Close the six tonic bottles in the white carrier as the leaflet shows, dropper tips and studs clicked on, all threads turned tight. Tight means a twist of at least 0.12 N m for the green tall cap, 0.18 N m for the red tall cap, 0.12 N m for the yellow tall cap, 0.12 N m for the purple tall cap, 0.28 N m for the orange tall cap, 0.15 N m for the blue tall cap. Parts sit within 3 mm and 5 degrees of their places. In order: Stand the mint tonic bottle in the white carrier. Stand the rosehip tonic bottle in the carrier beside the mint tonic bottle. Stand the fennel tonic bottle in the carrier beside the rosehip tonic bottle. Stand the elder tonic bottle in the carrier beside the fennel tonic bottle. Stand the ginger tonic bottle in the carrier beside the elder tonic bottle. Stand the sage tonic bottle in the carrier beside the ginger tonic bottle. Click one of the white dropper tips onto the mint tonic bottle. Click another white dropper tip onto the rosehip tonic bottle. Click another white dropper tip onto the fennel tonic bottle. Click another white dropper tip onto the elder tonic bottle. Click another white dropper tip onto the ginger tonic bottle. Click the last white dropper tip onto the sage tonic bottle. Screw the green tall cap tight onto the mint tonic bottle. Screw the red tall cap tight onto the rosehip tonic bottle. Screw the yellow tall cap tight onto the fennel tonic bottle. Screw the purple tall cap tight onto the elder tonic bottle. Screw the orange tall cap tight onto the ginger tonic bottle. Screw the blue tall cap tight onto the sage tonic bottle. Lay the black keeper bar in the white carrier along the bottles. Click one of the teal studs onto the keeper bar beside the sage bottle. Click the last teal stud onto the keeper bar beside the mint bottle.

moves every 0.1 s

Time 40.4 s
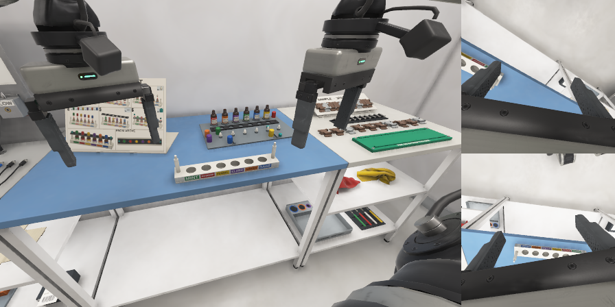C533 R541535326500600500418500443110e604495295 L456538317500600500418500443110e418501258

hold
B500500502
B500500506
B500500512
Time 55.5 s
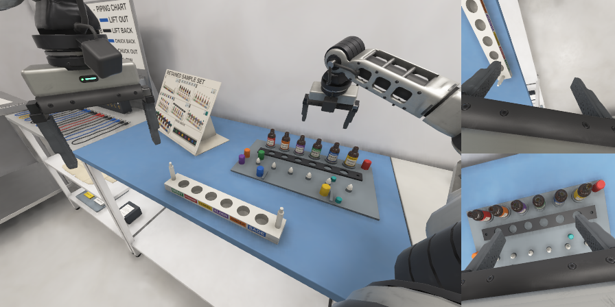C533 R576559392520590538588500453110e603531314 L457539317501600500418501443110e418501258

L509508502501502494500
L515512502501502490500e494507500
L521515502501502487500e493509500
L526517502502503483500e491514501
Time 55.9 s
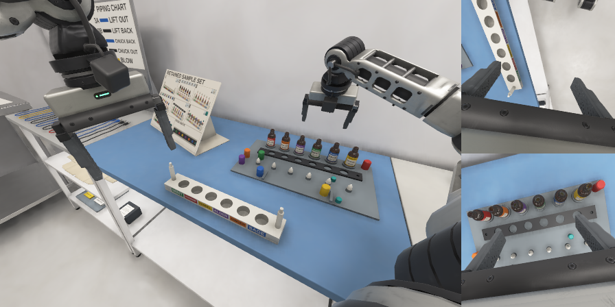C533 R576559392520590538588500453110e603531314 L464545318517598501417515446110e416505259

L531518502502502480500e489518500
R500500500 L534516501502501477500e487521499
L538514499501500474500e487523499
L540510498501498471500e486526498
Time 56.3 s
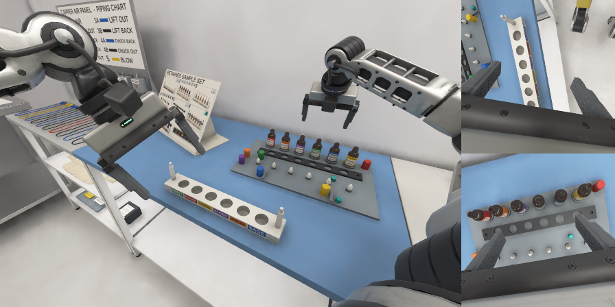C533 R576559392520590538588500453110e603531314 L480552318551586504428545447110e411513258

L540506498500496469500e485527495
R500500500500501500500 L538500498499493468500e485531494
L534496499498490467500e485533492
L528491501496487467500e487533492
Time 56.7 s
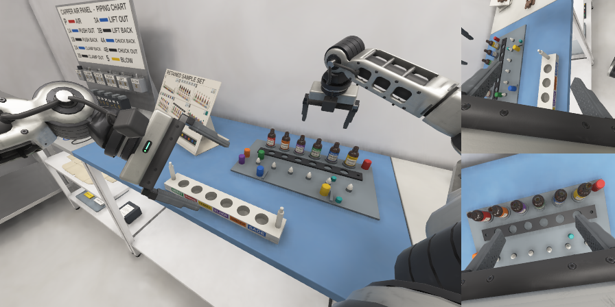C533 R576559392520591537588500452110e603531314 L496551318585552511464571440110e405526256

L520490504494484467500e486533488
L512490507493482469500e488533487
L504494510491480471500e490535486
L497497512488478473500e492531486
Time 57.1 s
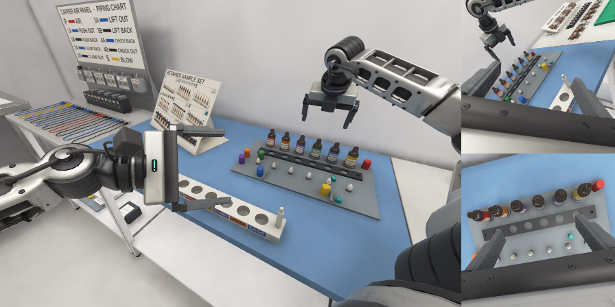C533 R576559392520591537588500453110e603531314 L500548321593513534516568428110e400541251

L490504512486477476500e493531484
L484510512485477479500e494530483
L481516510484478482500
L479522508483479485500
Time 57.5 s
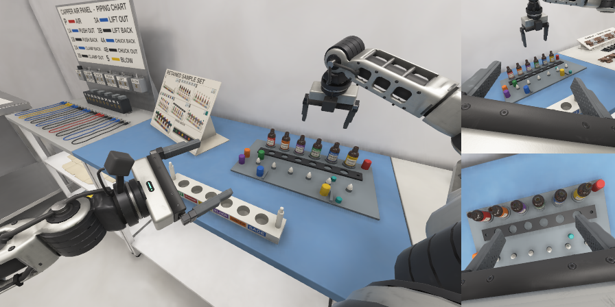C533 R576559392520591537588500453110e603531314 L493553326578498562558539428110e397553244

L479526504483480488500e498523483
L480529501483482490500e499522483
L482530498484484493500
L484529496485486494500
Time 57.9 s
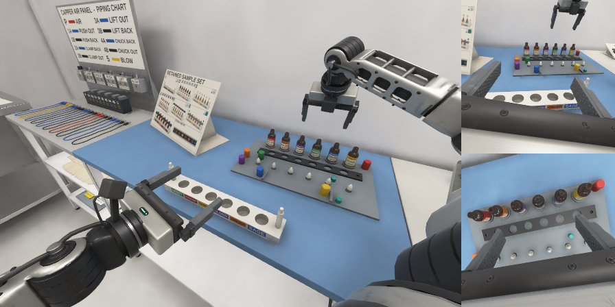C533 R576559392520590537588500453110e603531314 L484566326560506580579513440110e396562237

L487526494487489496500e500512489
L490522493490492497500e500511490
L492517495492494498500e500507493
L495511496494496499500e500504496
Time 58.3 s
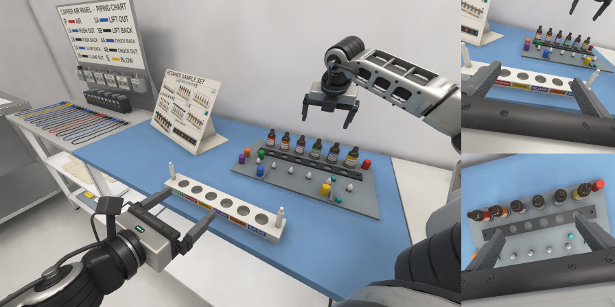C533 R576559392520590537588500453110e603531314 L480575323550516585586501449110e396566232

L498505498e500501498
hold
hold
hold
hold
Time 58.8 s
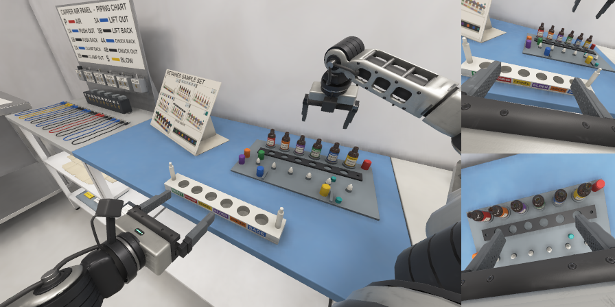C533 R576559392520590537588500453110e603531314 L480576323550517585586500450110e396567231

R504506505500500500460 L500509500500499500460
R508513512500500500460 L500520500500499500460
R511520519500500500460 L501528500500499500460
R513523523500500500473 L501530500500500500467
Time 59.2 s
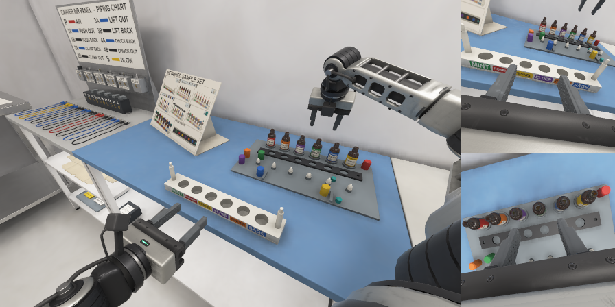C533 R580565398520591537588500452045e602531315 L480585323549517586587500451050e398572229

R514526524 L501529499
R513526522 L500524499
R510524516500500501500 L500514499500499500500
R505520509
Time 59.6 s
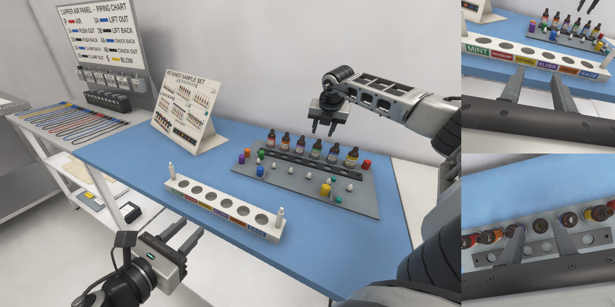C533 R585576406520591537588500452043e599532319 L480593322548517586587500451041e402579225

R502512504
R500505501
R500502500
hold
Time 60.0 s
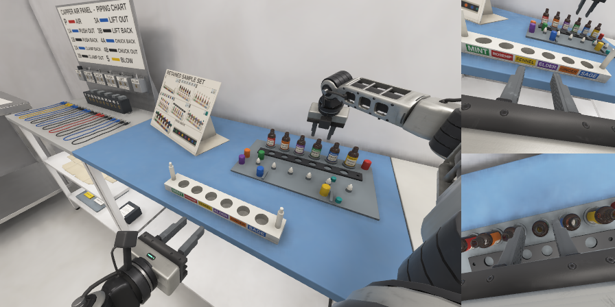C533 R585579407520591537588500452043e599532319 L480593322548517586587500451041e402579225

hold
hold
R500511500
R500523501500500499500
R500528501
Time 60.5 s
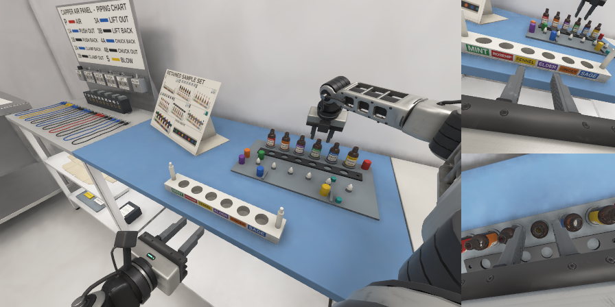C533 R585584407520591537588500452043e598533319 L480593322548517586587500451041e402579225

R499526500
R500517499
R500508500
R500502500
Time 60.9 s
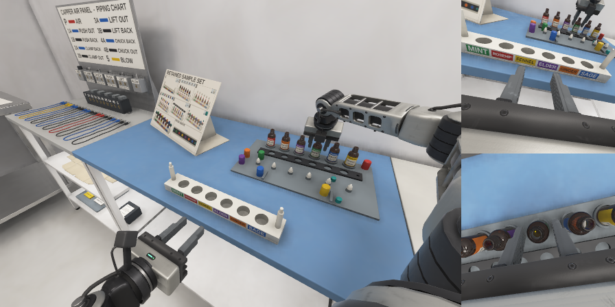C533 R585591407520591537588500452043e598534319 L480593322548517586587500451041e402579225

hold
hold
R500500500500500500493
hold
